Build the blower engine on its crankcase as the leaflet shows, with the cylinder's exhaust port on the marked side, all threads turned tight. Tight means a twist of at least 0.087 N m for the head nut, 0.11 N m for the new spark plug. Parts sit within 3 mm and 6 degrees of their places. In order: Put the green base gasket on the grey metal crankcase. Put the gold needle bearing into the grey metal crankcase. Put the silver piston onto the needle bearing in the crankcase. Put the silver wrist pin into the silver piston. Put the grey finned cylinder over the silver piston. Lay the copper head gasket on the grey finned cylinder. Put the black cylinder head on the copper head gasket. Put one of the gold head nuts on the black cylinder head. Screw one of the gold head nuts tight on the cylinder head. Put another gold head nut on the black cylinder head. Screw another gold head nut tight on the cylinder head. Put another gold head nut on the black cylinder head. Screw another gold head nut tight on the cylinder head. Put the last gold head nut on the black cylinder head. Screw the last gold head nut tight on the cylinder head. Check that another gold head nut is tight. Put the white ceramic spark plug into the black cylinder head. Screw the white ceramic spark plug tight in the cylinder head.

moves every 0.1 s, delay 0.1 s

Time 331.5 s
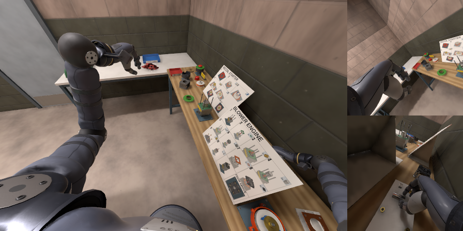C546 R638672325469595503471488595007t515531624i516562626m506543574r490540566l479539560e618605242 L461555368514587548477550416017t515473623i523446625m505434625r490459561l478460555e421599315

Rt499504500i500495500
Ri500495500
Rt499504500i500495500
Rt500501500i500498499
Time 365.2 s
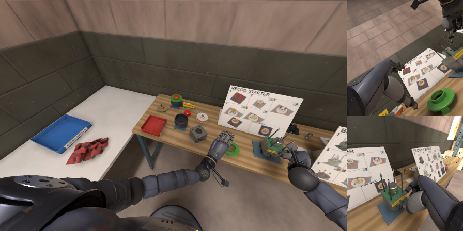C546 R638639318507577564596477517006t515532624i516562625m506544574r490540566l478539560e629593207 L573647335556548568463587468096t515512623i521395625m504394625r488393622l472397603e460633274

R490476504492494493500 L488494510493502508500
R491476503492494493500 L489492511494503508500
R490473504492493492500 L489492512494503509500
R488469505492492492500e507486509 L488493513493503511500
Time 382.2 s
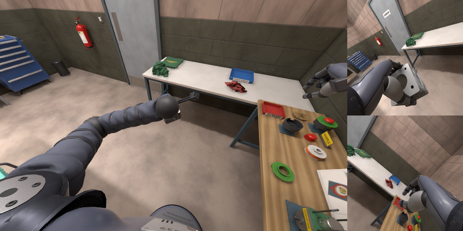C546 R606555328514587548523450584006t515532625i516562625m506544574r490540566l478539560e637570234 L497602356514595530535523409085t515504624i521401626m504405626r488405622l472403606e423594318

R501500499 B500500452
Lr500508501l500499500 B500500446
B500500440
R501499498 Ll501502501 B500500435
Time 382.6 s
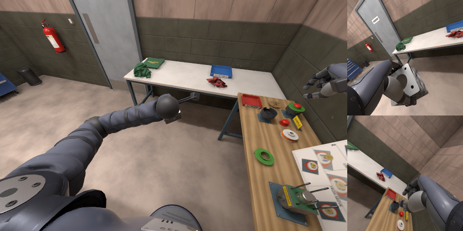C546 R606555328514587548523450584006t515532625i516562625m506544574r490540566l478539560e637570235 L497602355514595530535523409086t515503624i521400626m504405626r487405623l472402606e422594317

Lt499469501r500507500l501505502 B500500431
R501500498 L501498499 B500500427
R500500498 B500500424
Ll500501501 B500500421
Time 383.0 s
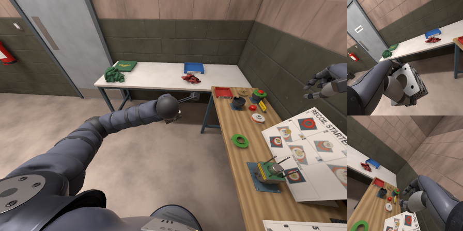C546 R607555327514587548523450584006t515532625i516562625m506544574r490540566l478539560e637570235 L497602356514595530535523409086t515504624i521400626m504405626r487405622l472403606e422594317

B500500419
B500500418
Lt498469501r501508501l500505502 B500500418
B500500418
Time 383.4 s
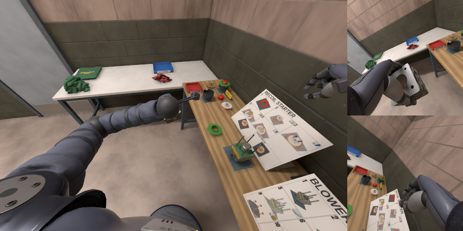C546 R607555327514587548523450584006t515532625i516562625m506544574r490540566l478539560e636570235 L497602356514595530535523409086t515504624i521400626m504405626r487405622l472403606e422594317

B500500419
Lr501506500l500501501 B500500422
B500500425
B500500428
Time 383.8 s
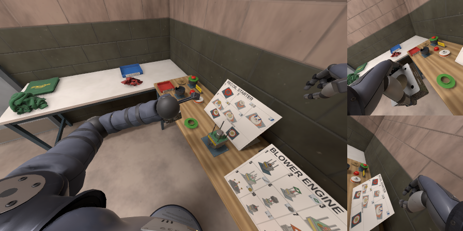C546 R606555327513587548523450584006t515532625i516562625m506544574r490540566l478539560e636570235 L497602356513595530535523409086t516504624i521400626m504405626r487405623l472403606e422594317

B500500432
B500500437
B500500442
B500500448
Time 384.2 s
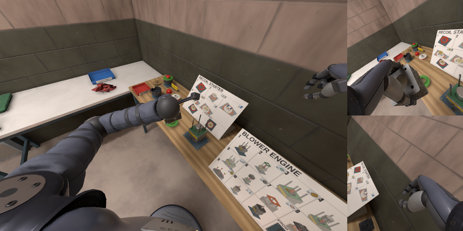C546 R606555327513587548523450584006t515532625i516562625m506544574r490540566l478539560e636570234 L497602356513595530535524409085t515504624i521400626m504405626r487405623l472403606e423594318

R499499500 B500500455
L498498499 B500500462
B500500468
R498500500 B500500476
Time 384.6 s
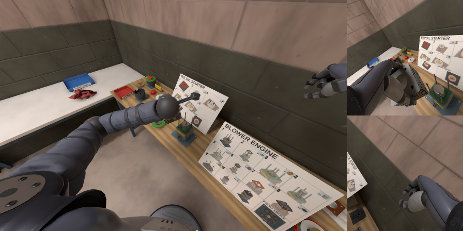C546 R606555328513587548523450584006t515532625i516562625m506544574r490540566l478539560e637570233 L497602356513595530535524409085t515504624i521400626m504405626r487405623l472403606e423594318

L499498499i499509503m501513500l501502501 B500500484
L498498499 B500500492
R499499500
Lt498469501l501504502
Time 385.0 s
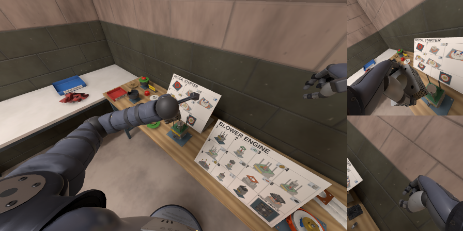C546 R606555328513587548523450584006t515532625i516562625m506544574r490540566l478539560e637570232 L496602356513595530535524409087t515504624i521398625m504405627r487405623l472403606e424594319

hold
hold
hold
L504499501499498500500e501483509
L507501505497495501500e502465518
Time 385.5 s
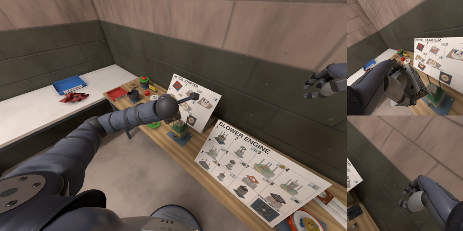C546 R606555328514587548523450584006t515532625i516562625m506544574r490540566l478539560e637570232 L497602355514595530535523409087t515504624i521398625m504406627r487405623l472403606e424594319

L508502509495492501500e509462519
L511504511493490501500e516465517
L514504513493489502500e523469515
L515504514493488502500e527474512
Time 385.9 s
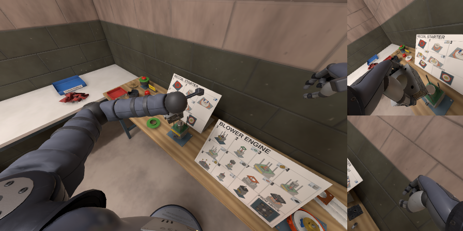C546 R606555328514587548523450584006t515532625i516562625m506544574r490540566l478539560e637570232 L500604359510597524545517412087t515504624i521398625m504406627r487405623l472403606e428579327

L515504514492487502500e529480509
L514504513492487502500e529484507
L513505512493489502500e525490504
L511507510494490501500e522494502
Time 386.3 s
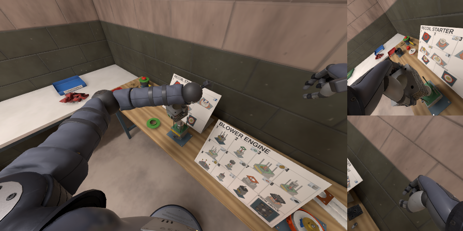C546 R606555328514587548523450584006t515532625i516562625m506544574r490540566l478539560e637570232 L506607365503599514561509421087t515504624i521398625m504406627r487405623l472403606e441570331

L509509508495491501500e518494501
L507511506496493501500e516493501
L505510505496494501500e514492501
L503508503497496501500e510496500
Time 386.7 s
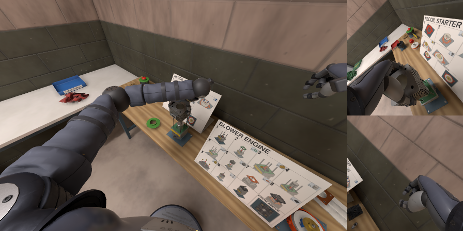C546 R606555328514587548523450584006t515532625i516562625m506544574r490540566l478539560e637570232 L511612369500600506571504429087t515504624i521398625m504406627r487405623l472404606e450567332

L501503501499498500500e505499500
L500499500e501499500
L499498499e499500500
Le499500500
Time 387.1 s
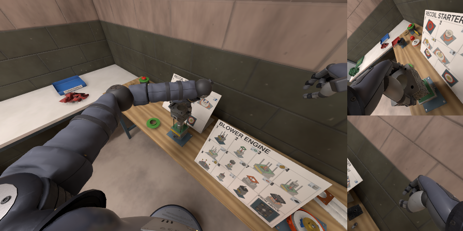C546 R606555328514587548523450584006t515532625i516562625m506544574r490540566l478539560e637570232 L512615370499600503573502432087t515504624i521398625m504406627r488405623l472404606e452566332

hold
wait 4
L500497499
hold
hold
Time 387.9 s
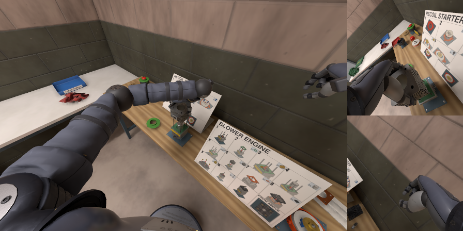C546 R606555328514587548523450584006t515532625i516562625m506544574r490540566l478539560e637570232 L512614370499600503573502432087t515504624i521398625m504406627r488405623l472404606e452566332

hold
L500502500498500501500e502498500
L500506501497500502500e504496500
L500505500e505494501
L500503500e503494501
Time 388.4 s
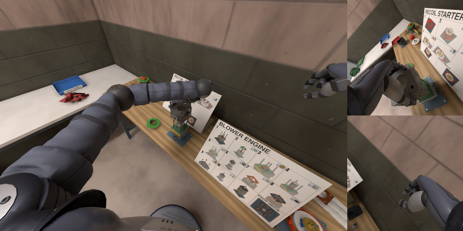C546 R606555328514587548523450584006t515532625i516562625m506544574r490540566l478539560e637570232 L512616370498600501573502432087t515504624i521398625m504406627r488405623l472404606e453566332

L500502499t499470501r500507501l499503501e502494501
L500502499e500495500
L500502499e500496500
L500502499r501506500l500501501e500496500
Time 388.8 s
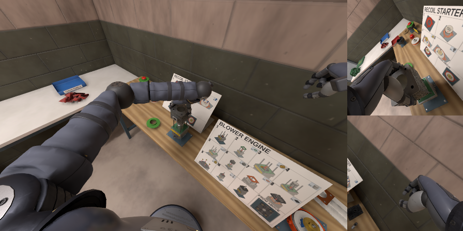C546 R606555328514587548523450584006t515532625i516562625m506544574r490540566l478539560e637570232 L512618370498600500573502432087t515504624i521398625m504406627r487405623l472404607e454564332

L500501499e500497500
Le500498500
hold
hold
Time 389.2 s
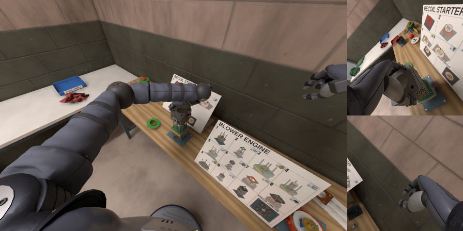C546 R606555328514587548523450584006t515532625i516562625m506544574r490540566l478539560e637570232 L512620370498600500573502432087t515504624i521398625m504406627r488405623l472403606e454563332

L499506499
L500516499
L500522499
L500521500e503509499
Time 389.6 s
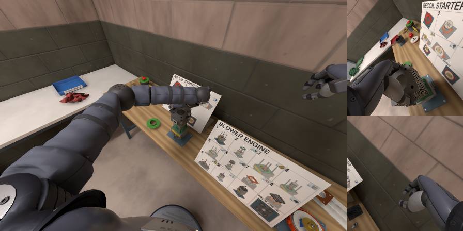C546 R606555328514587548523450584006t515532625i516562625m506544574r490540566l478539560e637570232 L512625370498600500573502432087t515504624i521398625m504406627r488405623l472403606e454566332

L500516500e501507499
L500511499e501506499
L499508499t497470501i500512503l501503501e503503500
L499506499
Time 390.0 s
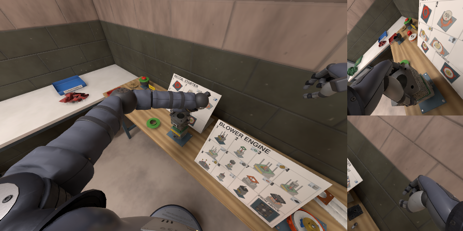C546 R606555328514587548523450584006t515532625i516562625m506544574r490540566l478539560e637570232 L512632370498600500573502432087t515504624i521398625m504406627r488405623l472403606e455569331

L500502500
hold
hold
hold
L499506499
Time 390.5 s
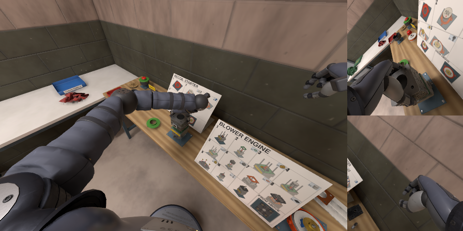C546 R606554328514587548523450584006t515532625i516562625m506544574r490540566l478539560e637570232 L512634370498600500573502432087t515504624i521397625m504406627r488405623l472404606e456569331

L499514499
L500515499
L500512499
L500508499
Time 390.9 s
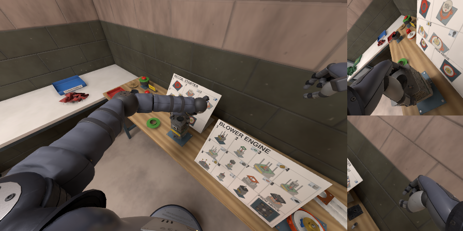C546 R606554328514587548523450584006t515532625i516562625m506544574r490540566l478539560e637570232 L512639370498600500573502432087t515504624i521397625m504406627r488406623l472404606e456572330

L500505499
hold
L500500499
hold
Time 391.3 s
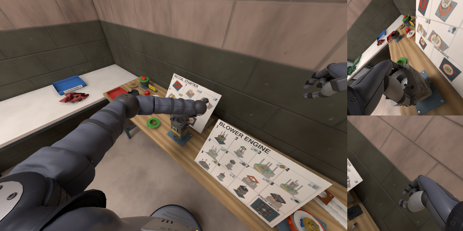C546 R606554328514587548523450583006t515532625i516562625m506544574r490540566l478539560e637570232 L512642370498600501573502432087t515504624i521397625m504406627r488405623l472404606e457574330

hold
L500498500500500500500
hold
hold
hold
L500498499500500500500
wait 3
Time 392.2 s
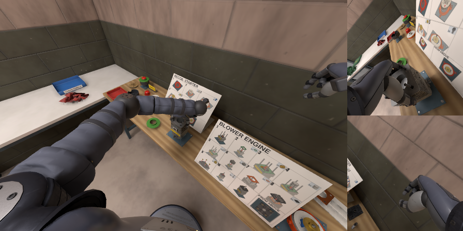C546 R606554328514587548523450584006t515532625i516562625m506544574r490540566l478539560e637570232 L512641370497600501573503432087t515504624i521397625m504406627r488405623l472404606e457574330

L500500500t499479502i500509503m501508500r500505500l500502501
Lt500494501i500503501m500502500r500501500l500501500
Lt500501500i500499500m500499500r500499500l500499500
Lt500502500i500499500m500498500r500497500
Lt500502500m500496500r500497500
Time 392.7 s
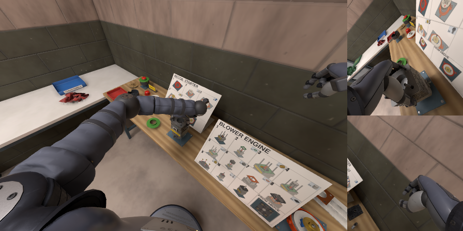C546 R606554328514587548523450583006t515532625i516562625m506544574r490540566l478539560e637570232 L512642370497600501573503432091t515506624i521396625m504405627r488405623l472404606e457574330

Lt500503500m500494500r500494500l501497499
Lt500504499i500499500m500492499r500492500l500492495
Lt500503499m500493499r500493499l500490494
Lt500502499r500495499l500491494
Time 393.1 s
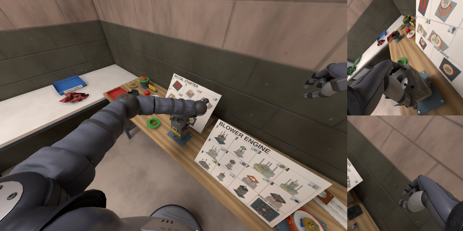C546 R606554328514587548523450583006t515532625i516562625m506544574r490540566l478539560e637570232 L512642370497600501573503432096t515512623i521394624m504399627r487398623l473400605e457574330

Lt500501500m500498499l499494497
Lt500499500l499499500
Ll499501501
Lm500499500
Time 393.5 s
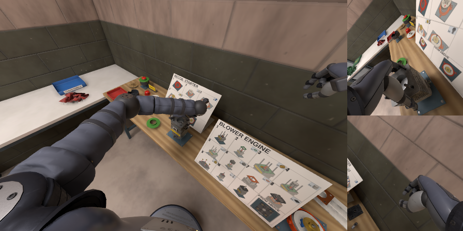C546 R606554328514587548523450584006t515532625i516562625m506544574r490540566l478539560e637570232 L512642370497600501573503432096t515513622i521394624m504394626r487394622l472393601e457574330

hold
hold
hold
hold
Li500499500
hold
Li500499500
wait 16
Li500498500
hold
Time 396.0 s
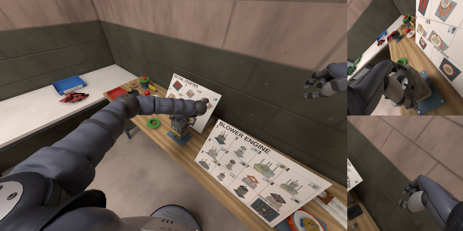C546 R606554328514587548523450584006t515532625i516562625m506544574r490540566l478539560e637570232 L512642370497600501573503432096t515512623i521395624m504393626r487394622l472395602e457574330

hold
Li500500501
hold
hold
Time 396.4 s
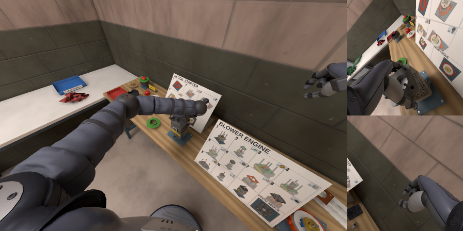C546 R606554328514587548523450584006t515532625i516562625m506544574r490540566l478539560e637570232 L512642370497600501573503432096t515512623i521393624m504393626r487394622l472395602e457574330

hold
hold
hold
hold
hold
hold
Li500499500
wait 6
L499500500
hold
hold
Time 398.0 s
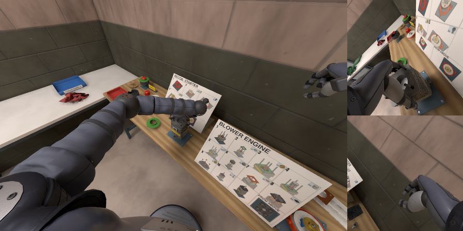C546 R606554328514587548523450584006t515532625i516562625m506544574r490540566l478539560e637570232 L512642370497600501573503432096t515512623i521394624m504393626r487394622l472395602e457574330

L500500500499500499500
hold
hold
hold
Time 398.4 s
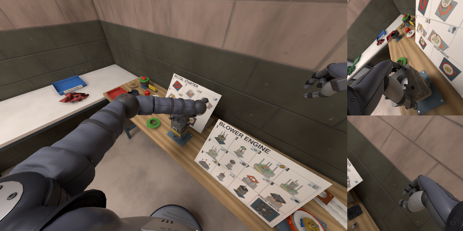C546 R606554328514587548523450584006t515532625i516562625m506544574r490540566l478539560e637570232 L512642370498600500573502432096t515512623i521394624m504393626r487394622l472395602e456574330

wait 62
Rt500494500i499506500 L500492500
Rt500485500i499515500 L500483500
Rt500478500i500522500 L500477500
Rt500474500i500526500 L499475500
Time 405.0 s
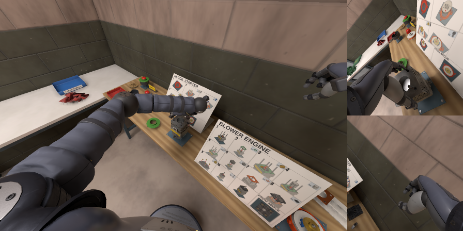C546 R606554328514587548523450584019t515523625i515571626m506544574r490540566l478539560e637570232 L512637370498600500573502432096t515512623i521394624m504393626r487394622l472395602e456572330

Rt500473499i500526499 L499470500
Rt500482500i500517500 L498468500501501500500e494482503
Rt500488499i500510499 L491467500504505499500e483479504
L482468499508509497500
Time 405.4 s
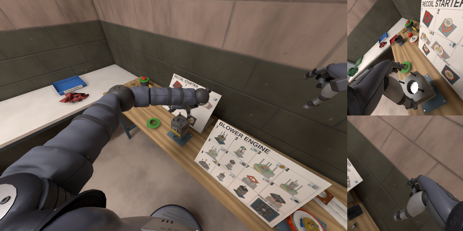C546 R606555328514587548523450584063t515494625i515600625m506544574r490540566l478539560e637570232 L511624370498600502572502431096t515512623i521394624m504393626r487394622l472395602e454567332

Ri500502500 L473471499511514496500
L468473500513517495500
L469477500512516495500
L473480499510514496500
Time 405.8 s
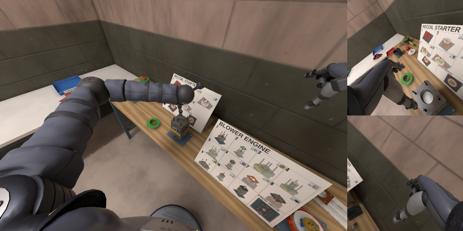C546 R606554328513587548523450584067t515491624i515602625m506544574r490540566l478539560e637570232 L500611371507598519556512418096t515512623i521394624m504393626r487394622l472395602e434559331

L481485499508511497500
L488490499506507498500e475493492
L494495500503503499500
hold
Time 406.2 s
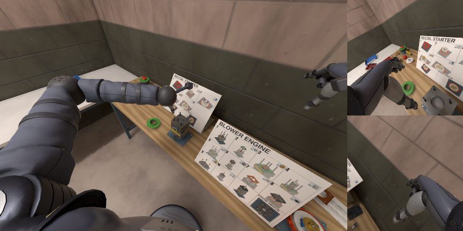C546 R606554328514587548523450583066t515491624i515601625m506544574r490540566l478539560e637570232 L492605371514595528544520413096t515512623i521394624m504393626r487394622l472395602e417556327

hold
hold
hold
hold
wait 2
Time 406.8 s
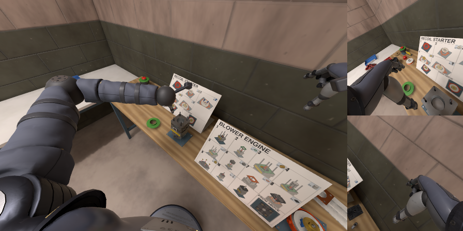C546 R606554328514587548523450584066t515491624i515601625m506544574r490540566l478539560e637570232 L492605371514595528545519413096t515512623i521394624m504393626r487394622l472395602e416555326

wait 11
L500499500500501500500
L501498499499502499500
L501495498498503499500e496504498
L501492497498505499500e491509496
L501489497498508499500e489511495
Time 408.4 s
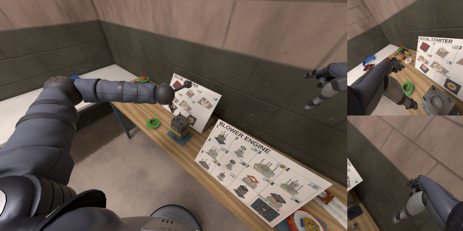C546 R606554328514587548523450584066t515491624i515601625m506544574r490540566l478539560e637570233 L493603370516595526541517411096t515512623i521394624m504393626r487394622l472395602e415555326

L499485497498509499500e488511494
L497481497498511499500e485512492
L494476499499512499500e483512490
L490473499501513499500e479514487
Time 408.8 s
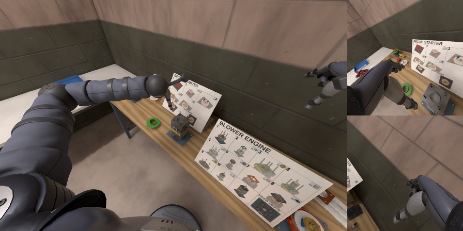C546 R606554328514587548523450584066t515491624i515601625m506544574r490540566l478539560e637570233 L492595369521596520527514405096t515512623i521394624m504393626r487394622l472395602e410560323

L486471499504514500500e480513486
L481468500506513501500e477512484
L477466501508513502500e479511483
L474465501509512503500e478508482
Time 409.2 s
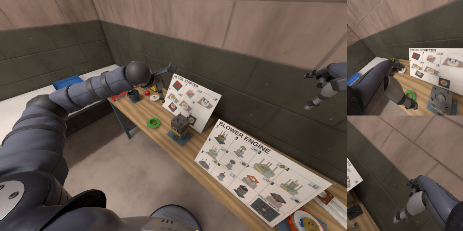C546 R606554328514587548523450584066t515491624i515601625m506544574r490540566l478539560e637570232 L485582369524594522508521402096t515512623i521394624m504393626r487394622l472395602e401566317

L472466500511511505500e480506482
L472467499512509506500e482505483
L473469498512508507500e484504484
L475471497511507507500e485502485
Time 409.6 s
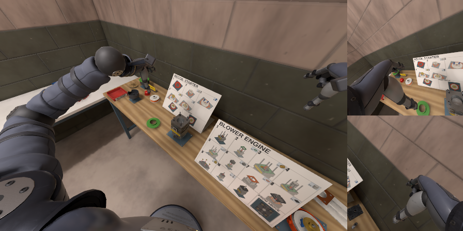C546 R606554328514587548523450584066t515491624i515601625m506544574r490540566l478539560e637570232 L473567369521592534490536407096t515512623i521394624m504393626r487394622l472395602e392569309

L477475497510505507500e488501487
L481479497509504506500e491499489
L486484497507503505500e492500491
L491490498504501504500e496500496
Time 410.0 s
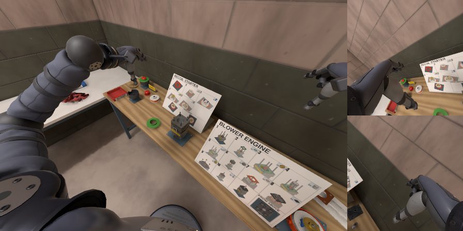C546 R606554328514587548523450584066t515491624i515601625m506544574r490540566l478539560e637570232 L463557368515588546479548415096t515512623i521394624m504393626r487394622l472395602e386570303

L495495499502500502500e498500498
hold
hold
hold
hold
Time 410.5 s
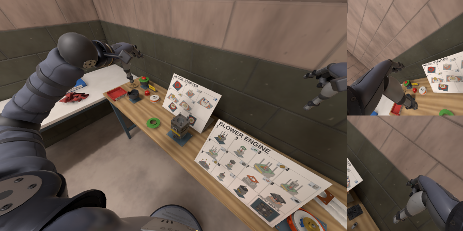C546 R606554328514587548523450584066t515491624i515601625m506544574r490540566l478539560e637570232 L461555368513587548477550416096t515512623i521394624m504393626r487394622l472395602e385569302

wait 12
R502501501500500501500
R505502502500501502500e499505500
R509504503500501504500e498509500
R512507503499501505500e497512500
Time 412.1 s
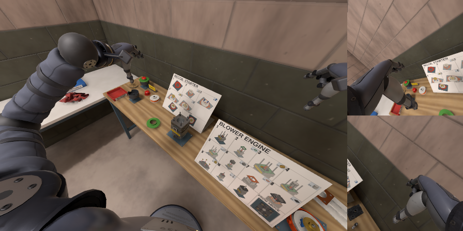C546 R607555328513587548524450583066t515491624i515601625m506544574r490540566l478539560e637571232 L461555368513587548477550416096t515512623i521394624m504393626r487394622l472395602e385570302

R516509504499502506500e497515499
R520511504500503508500e495518499
R525514502499504509500e495520496
R530519500499505510500e493523494 L500499500
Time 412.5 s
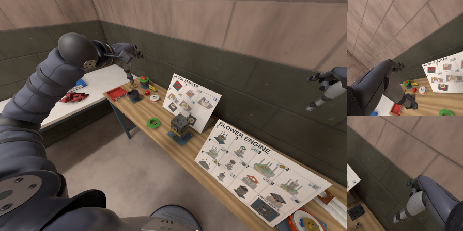C546 R614559330505588547531454583066t515491624i515601625m506544574r490540566l478539560e635578232 L461555368513587548477550416096t515512623i521394624m504393626r487394622l472395602e385569302

R535524498499506511500e492526491
R540529494498507512500e491526488
R544533489498508512500e489526485
R546538483498510512500e488526482
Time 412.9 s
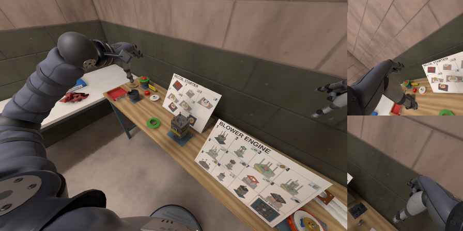C546 R629569329494589545546462581066t515491624i515601625m506544574r490540566l478539560e632588228 L461554368513587548477550416096t515512623i521394624m504393626r487394622l472395602e385569302

R548542477497511512500e487525479
R549544470497512512500e487523476
R549546464497513511500e486520474
R547547458496513510500
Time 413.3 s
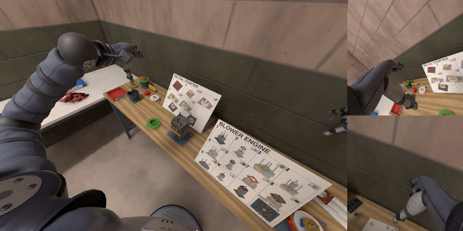C546 R649587319484588544564476573066t515491624i515601625m506544574r490540566l478539560e626600218 L461555368513587548477550416096t515512623i521394624m504393626r487394622l472395602e385569302

R544545453496513508500
R539543450496512507500e486512472
R534538449496512507500e488508473
R529532451496511505500e489505475
